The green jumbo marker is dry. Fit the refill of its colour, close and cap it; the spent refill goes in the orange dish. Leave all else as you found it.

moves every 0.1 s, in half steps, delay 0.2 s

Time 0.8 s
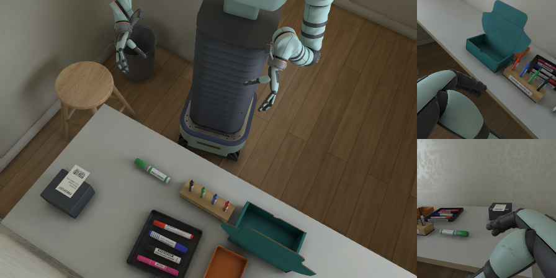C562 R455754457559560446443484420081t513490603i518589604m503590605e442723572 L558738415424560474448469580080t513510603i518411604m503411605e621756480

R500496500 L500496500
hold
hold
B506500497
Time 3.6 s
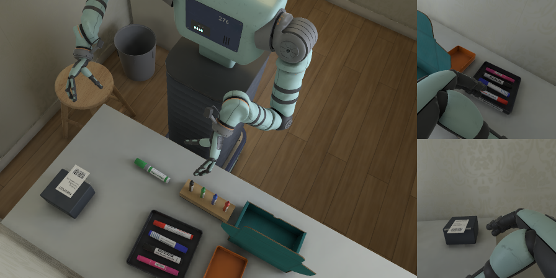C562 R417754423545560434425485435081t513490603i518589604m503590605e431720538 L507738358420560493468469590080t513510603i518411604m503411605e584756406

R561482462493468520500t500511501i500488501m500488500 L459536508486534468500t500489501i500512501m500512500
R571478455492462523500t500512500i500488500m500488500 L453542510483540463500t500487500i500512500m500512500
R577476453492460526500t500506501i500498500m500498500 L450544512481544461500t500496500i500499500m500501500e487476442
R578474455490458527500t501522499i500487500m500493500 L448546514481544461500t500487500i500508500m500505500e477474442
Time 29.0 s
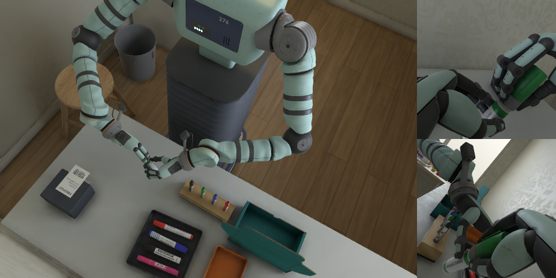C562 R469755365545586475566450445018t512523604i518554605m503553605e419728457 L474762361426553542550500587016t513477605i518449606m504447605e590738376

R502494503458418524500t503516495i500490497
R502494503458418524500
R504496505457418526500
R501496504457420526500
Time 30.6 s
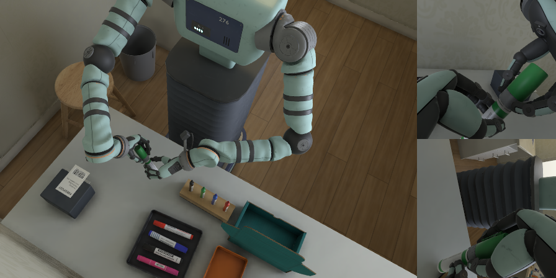C562 R469754365546585475531511595019t514522604i518554605m504553605e436711424 L474762361426553542550500587016t513477605i518449606m504447605e591738376

R500496503512524493500t500499500i500503500m500503500
R500496503531560482500t500498500i500504500m500504500
R500496503542584476500t499494500i500508500m500509500
R500498503545590474500t499493499
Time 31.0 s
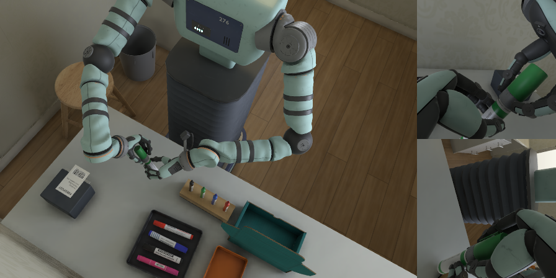C562 R470754365546586475537507593023t514519605i518555605m503554605e435711425 L474762361427553542550500587016t513477605i518449606m504447605e591738376

R500498503547590473500t499494499
R500496503547590473500t499499500e464542569 Lt502480494m499502499
R501496502547590473500t500502500
R501498502546590471500
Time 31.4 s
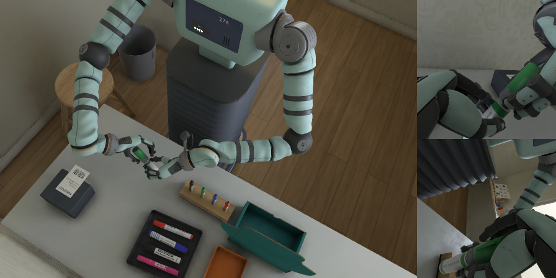C562 R470754365545586475585468542037t513513604i518563605m503563605e428719435 L474762361427553542550500587016t514476605i518448606m504447605e591738376

R500498503544590472500
R500498503545590474500
R500498503544584475500e466494558
R501498502538574477500
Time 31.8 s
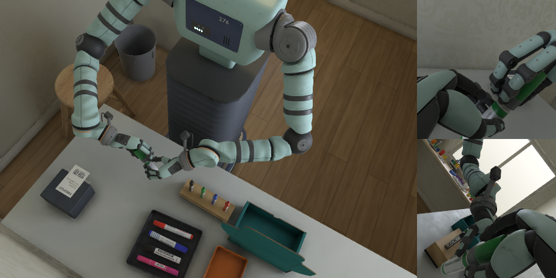C562 R469754365545586475580449467037t513514604i518564605m503563605e421728452 L474762361427553542550500587016t513476605i518448606m503447605e591738376

R501496502535568479500
R505496504532566479500e502516523
R504496502533566478500e545568527
R500496500536572478500
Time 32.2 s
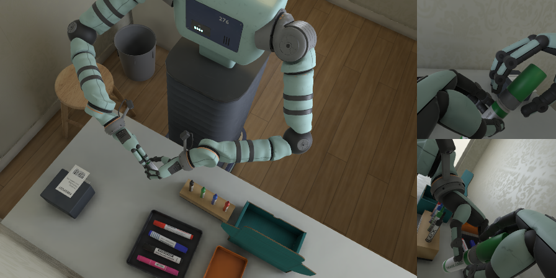C562 R469755365544586476536458417036t513515604i518564605m503563605e413723461 L474762361427553542550500587016t513476605i518448606m503447605e590738376

R498496501542582479500
R497498500547590476500
R497498500547592476500
R498500501540578480500
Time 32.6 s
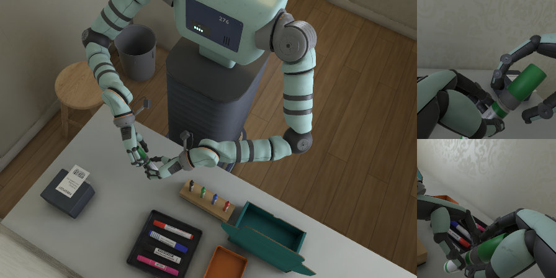C562 R470754365546585475480483403036t513515604i518564605m503563605e425737464 L474762361427553542550500587016t513476605i518448606m503447605e590738376

R500498503523542491500
R500498503
hold
hold
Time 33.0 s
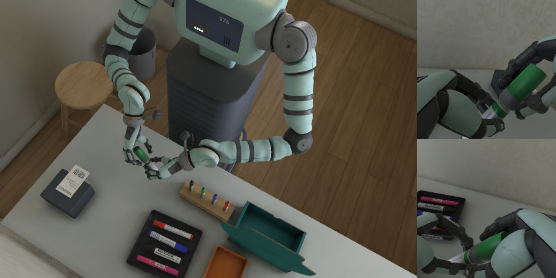C562 R469754364546585474435512425036t513515604i518564605m503563605e438744457 L474762361427553542550500587016t513476605i518448606m503447605e590738376

hold
R500500500500500500500t500501500i499498500m500499500
R500502500t500507500i499495500m500495500
R498500501t500510500i500495500
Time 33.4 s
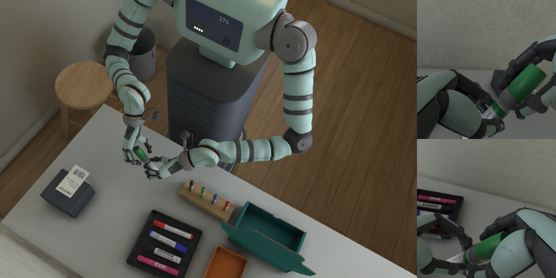C562 R469754364545586475433513427036t513515604i518564605m503564605e439744457 L474762361427553542550500587016t513476605i518448606m503447605e590738376

Rt500504500i500495500m500495500
Rt500503500i500495500m500495500
R500498503497494502500t500498500i500495500m500495500
R501498502482466509500t500504499i500498499m500500499
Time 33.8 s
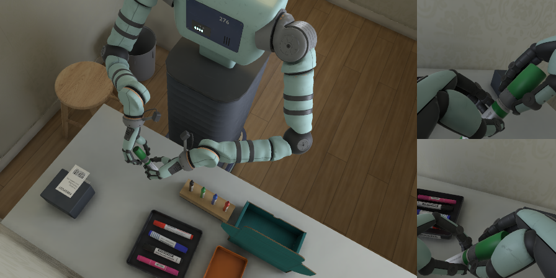C562 R469755364545586475433514427025t513521604i518558605m503559605e439744457 L474762361427553542550500587016t513476605i518448606m503447605e590738376

R504496502466436518500t501511497i500495498m501499499
R501494504458420524500t501517496i500491497m501498499
R501494504455418523500t501515496i499489497m500496499
R502494503457418522500t501514496m500495499
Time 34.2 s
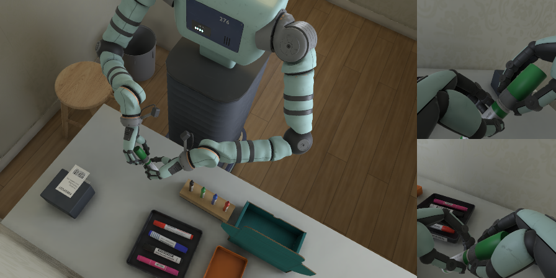C562 R469755364545586475454499411020t513523604i518555605m503556604e432741461 L474762361426553542550500587016t513476605i518448606m503447605e590738376

R502494503458420521500i499488496m500494498e433424490
R498494501460426520500t501514496
R497494500463432520500e495484479
R498494501463430520500
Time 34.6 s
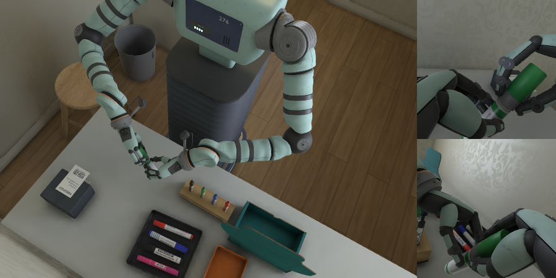C562 R470755365545586476516465408017t513525604i517555605m503555604e417728464 L474762361427553542550500587016t512476605i518448606m503447605e590738376

R502492503458422521500
R504492502455420520500
R504494502457420522500
R504494502456418525500
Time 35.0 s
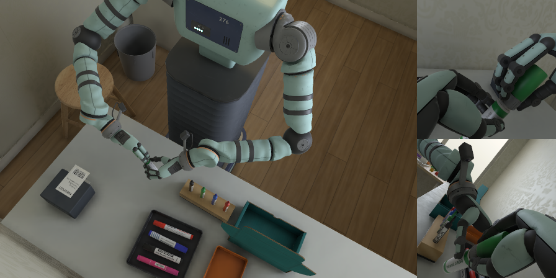C562 R469755365545586475565449444017t513524604i518554605m503554604e419728458 L474762361426553542550500587016t513476605i518448606m503447605e590738376

R502494503456418525500
R502494503456418525500
R502494503456418525500
R501494504457418526500
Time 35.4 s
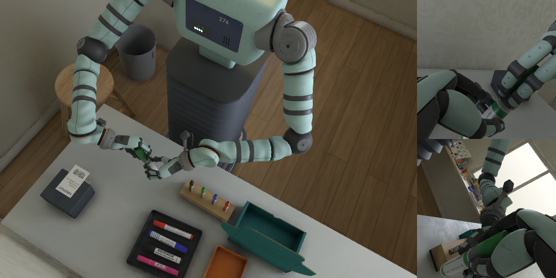C562 R469755365546585474589455510017t513524604i518554605m503554604e425724443 L474762361426553542550500587016t513477605i518448606m503447605e591738376

R501494504457420526500t500516495i500490497m500497499
R501496504457418526500
R501496504457418526500
R500496503467438522500
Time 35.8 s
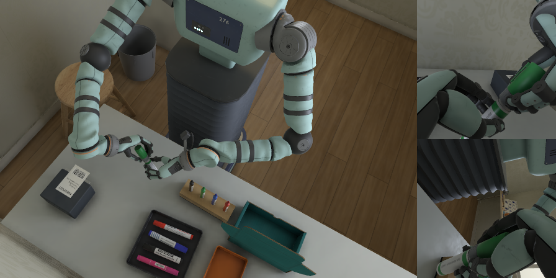C562 R469754365547585474573480566017t514524604i518554605m503554604e432715429 L474762361426553542550500587016t513477605i518449606m503447605e591738376

R500496503484470512500
hold
hold
R499496506503506500500t500512497i499493498
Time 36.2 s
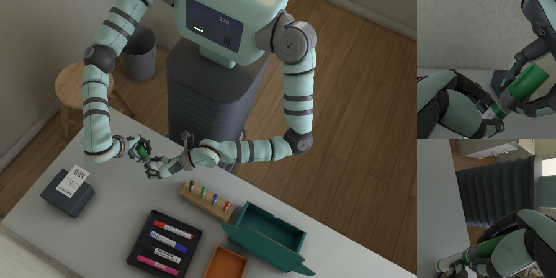C562 R469754365547585475532511594017t513524604i518554605m503554604e436711424 L474762361426553542550500587016t512477605i518449606m503447605e591738376

R501496504506510498500t500504499i500498499m500499499
R500496503504508499500t500499500i500501500m500501500
R500496503506510501500t500499500i500501500m500502500
R501496504521540492500t500499500i500502500m500502500
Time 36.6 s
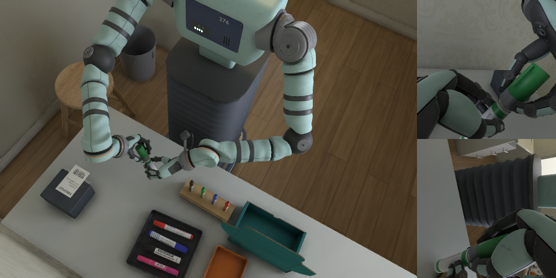C562 R469754365547585475533509594018t513523604i518554605m503554604e435711425 L474762361426553542550500587016t512477605i518449606m503447605e591738376

R501496504537572480500t500498500i500503500m500503500
R500496503545586474500t500495499i500506500m500506500
R500498503547590473500t500494499i500506500m500506500
R500498503547590473500t500495500i499505501m500505501
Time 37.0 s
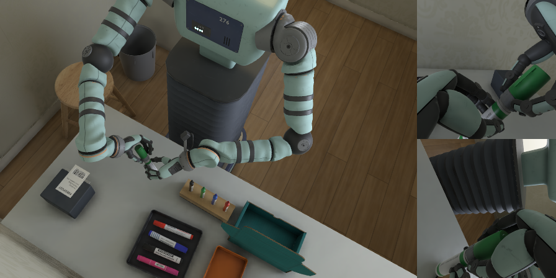C562 R470754365545585475559492580024t513520605i519556605m503557604e433713427 L474762361426553542550500587016t512477605i518449606m503447605e591738376

R500498503547590473500t500498500i499503500e465544573
R500498503547590473500
R498498501547590473500
R498498501547590473500
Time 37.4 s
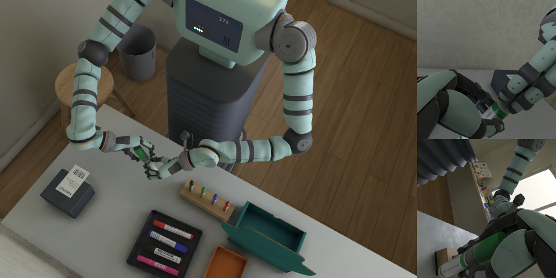C562 R470754365545586475589458517036t513515604i518563606m503563605e426723441 L474762361427553542550500587016t512477605i518449606m503447605e591738376

R501498502545588474500
R501498502539580476500
R501496502536574478500
R502496503535568479500e479484523
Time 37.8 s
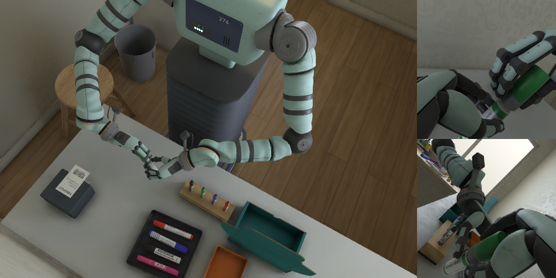C562 R469754365545586476566450444035t513515604i518563605m503563605e419728458 L474762361427553542550500587016t512477605i518449606m503447605e591738376

R505496504533566478500e522536523
R504496502536568478500
R500496500541578477500e564570502
R497498500545586477500
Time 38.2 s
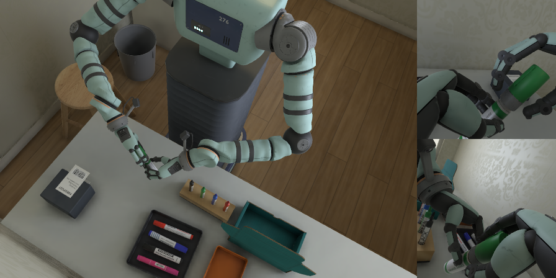C562 R469754365546585475518464408035t513515604i518563605m503563605e417729464 L474762361427553542550500587016t512477605i518449606m503447605e590737376

R497498500547590476500
R498496501545588477500
R498498501531560485500
R501498502514524495500
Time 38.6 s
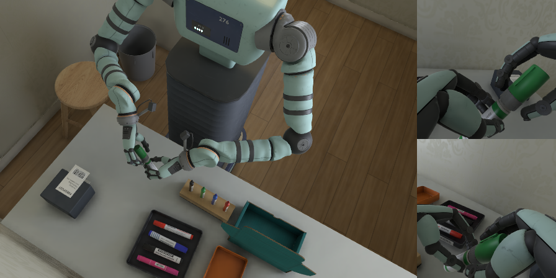C562 R469754365547585475463493407035t513515604i518563605m503563605e431741462 L474762361427553542550500587016t512477605i518449606m503447605e590738376

hold
R500498503501500502500
R500498503
hold
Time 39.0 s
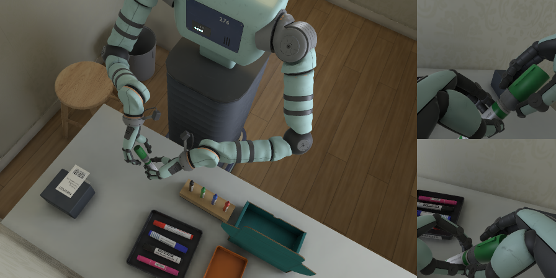C562 R469754364546585474433514427035t513515604i518563605m503563605e439744457 L474762361427553542550500587016t512477605i518449606m503447605e590738376

R502498503498500501500t500504501i500496501m501495500
R500500503497502502500t500505501i500491501
R500500503497504502500i500495500m500495500
Rt500505500i500494500m500495500
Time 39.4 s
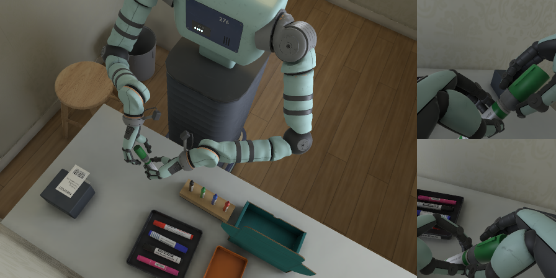C562 R469754364546585474433514427035t513515604i518563605m503563605e439744457 L474762361427553542550500587016t512477605i518449606m503447605e590738376

Rt500506500m500495500
Rt500505499i500495499m500499499
R501498502494488505500t501510497i500491497m500498498
R501496502478458514500t501513496i500489497m500497499
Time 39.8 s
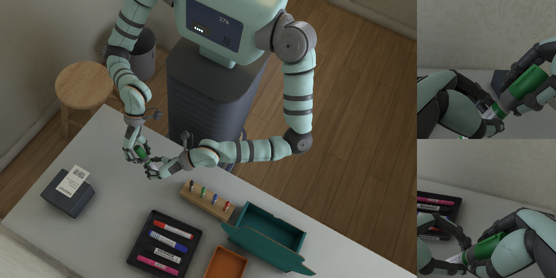C562 R469755365544585472432512428022t513521605i518556606m504556605e439745457 L474762361427553542550500587016t512477605i518449606m503447605e590738376

R501496502465434521500t501514496i500489497m500497499
R501496504462426523500t501516495i499488496m500497499
R501496504462424523500i499487496m500497499
R502496503461422524500t502517495i499486496m500496499
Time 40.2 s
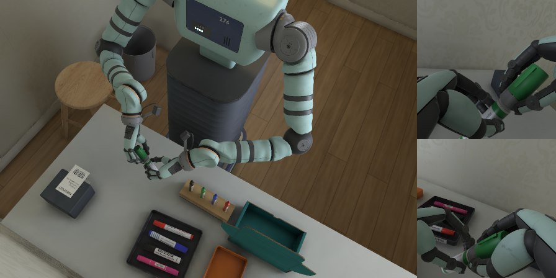C562 R469755364544586472448499414018t513523604i518554606m504554604e431741462 L474762361426553542550500587016t512477605i518449606m503447605e590738376

R502494503462426523500
R502494503467434519500
R498496501470442517500t502513496i499488496e465436473
R496496501469442518500t502511497i499490496m500497499e508502484
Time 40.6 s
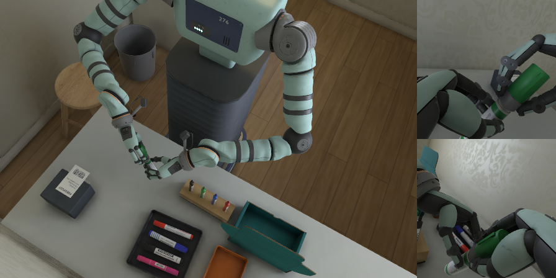C562 R470755365543586473506467406017t512524604i518554606m503554604e415727464 L474762361427553542550500587016t512477605i518449606m503447605e590738376

R500494503464432522500t502509498i499491497m500498499 Lt506479493i499514495m501503500
R504492505461424521500t501508499i499493498m500499500
R504492502459424523500t501509498i499492498
R503494500461424524500
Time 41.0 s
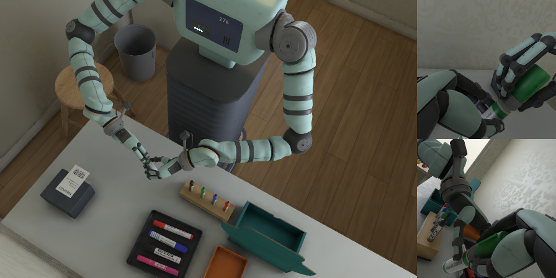C562 R469755365543586473558450435018t513523604i518554606m503554604e415724460 L474762361427553542550500587016t512477605i518449606m503447605e590738376

R502496503462424526500t501508498i499493498
R502496503462424526500t501506498i499494498
R502496503462426526500t501505499i500495499m501500500
R504496505462426526500t501504499i500496499
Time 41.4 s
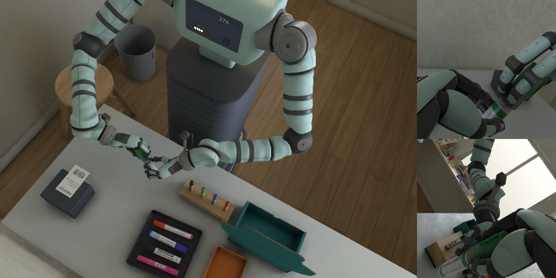C562 R469754365544585472588452494018t513522605i518553606m503554605e421724448 L474762361427553542550500587016t513477605i517448606m504447605e591738376

R501496504462424526500t501508498i500495498
R501498504463424527500t501509498m500499499
R501498504463426527500t501510498
R501498504463426527500t501513497i499493498m500497499
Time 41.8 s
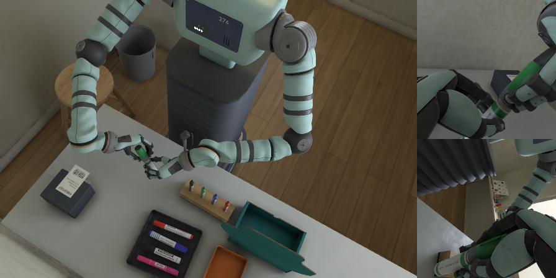C562 R469754365545585472583472548020t513521605i518553606m504554605e428717434 L474762361427553542550500587016t513477605i517448606m504447606e591738376

R500496503462426526500t501518495i499490497m500496498
R500496503473444520500t501519494i499489496
R500496503488476511500t501518495i500489497
Rt501516495
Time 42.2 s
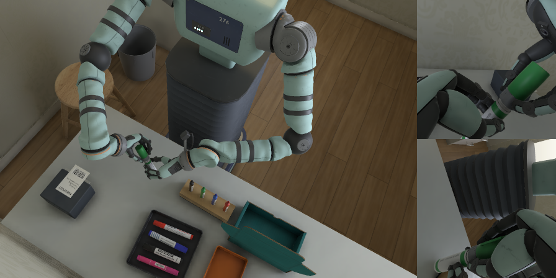C562 R469754365545585472544506590019t514522605i517553605m504554604e433711426 L474762361426553542550500587016t513477605i517448606m504447606e591738376

R499498506498500501500t501517495
Rt501515496i499490497
Rt500513496i499492497m500497499
R501496502502504499500t500506499i500496499m500499500
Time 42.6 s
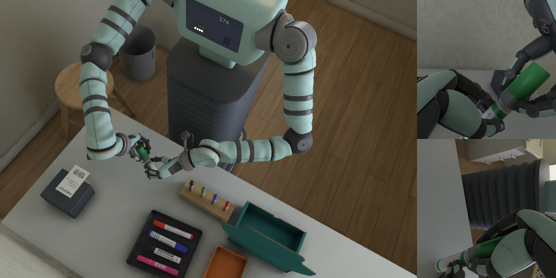C562 R469754365544585473527517595018t514523605i518552606m504553604e433710425 L474762361426553542550500587016t513477605i517448606m504447606e591738376

R501496502503508498500t500501500i501500500m500501500
R501496504503508498500t500499500i500501500
Rt500499500i500502500m500502500
R500498503514524492500t500499500i500503500m500503500
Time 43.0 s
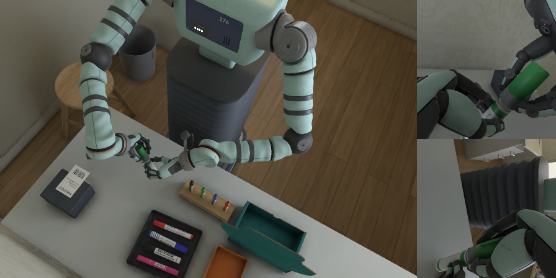C562 R469754365544585472529516594019t514522605i518553606m504554604e433710425 L474762361426553542550500587016t513476605i517448606m504447606e591738376

R501498502533560481500t500498499i500504500m500504500
R501496502543584474500t500494500i500509500m500508501 Lt504480493m500504498
R500496503545590470500t499494499m500506501e467530547
R500496503545590470500t499495500m500505501
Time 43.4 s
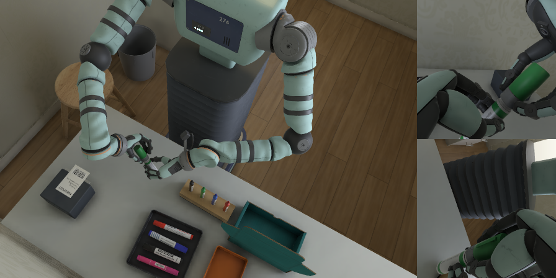C562 R470754365544586473551500586025t514518605i518556606m504557604e432711427 L474762361427553542550500587016t513476605i517448606m504447606e591738376

R500496503546590471500t499499500
R500498503546590471500t500502500
R501496502545590470500
R501496502545592470500
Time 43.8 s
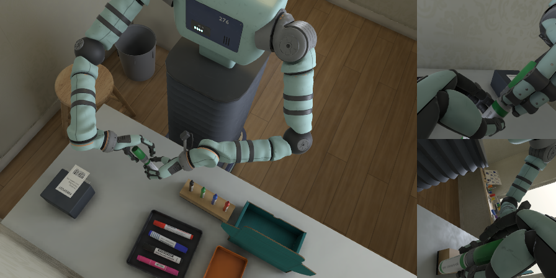C562 R469754365544586473589464528038t513512605i518563606m504563605e424719439 L474762361427553542550500587016t514476605i517448606m504447605e591737376

R498498501545592470500e465512573
R500498503538580474500 Lt501481493
R501498502530564480500
R503496500527554483500e464452509
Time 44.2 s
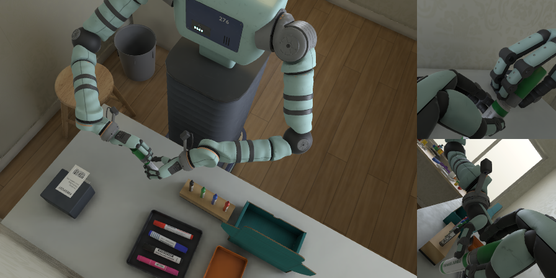C562 R469754365544586473571449452036t513515604i518564606m504563605e417725456 L474762361427553542550500587016t514476605i517448606m504447605e591738376

R502496503524550482500e474460505
R505496504524550482500e509522518
R504494502527554483500e543576528
R498496501529560481500
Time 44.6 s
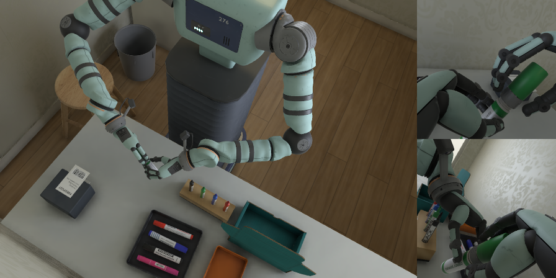C562 R469754365544586473535456417036t513515604i518564606m504563605e410717461 L474762361427553542550500587016t513476604i517448606m504447605e590738376

R497498500536570478500
R497500500543584474500
R497500500544592472500
R498498501545590474500
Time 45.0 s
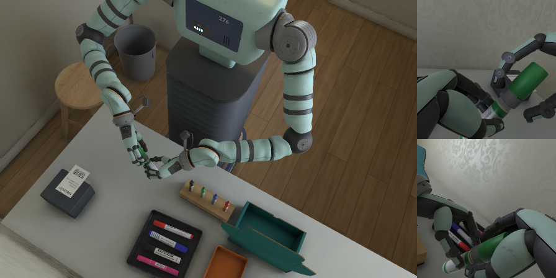C562 R469754365545585473496472404036t513515604i518564606m504563605e421733465 L474762361427553542550500587016t513476604i517448606m504447605e590738376

R501496502533560483500
R501498502514524495500
hold
hold
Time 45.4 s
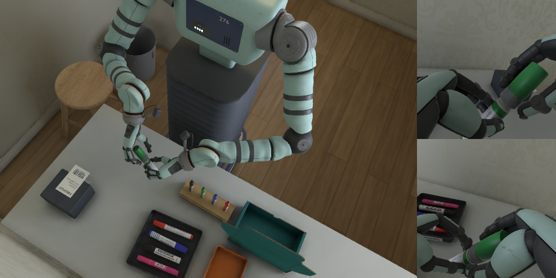C562 R469754365545585472434510426036t513515604i518564606m504563605e437743458 L474762361427553542550500587016t513476604i517448606m504447605e590738376

hold
hold
hold
R503496500
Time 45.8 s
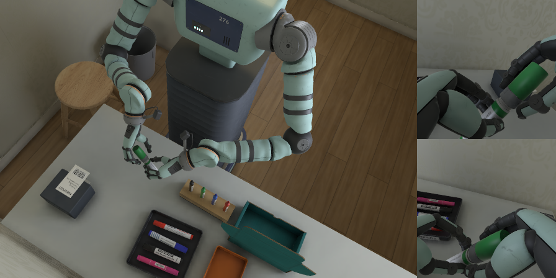C562 R469754365544585472432511427036t513515604i518564606m504563605e438743457 L474762361427553542550500587016t513476604i517448606m504447605e590738376

hold
hold
R498498501502500499500t500502500i500497500m500498500
R496500498503498498500t500505500i500494500m500495500
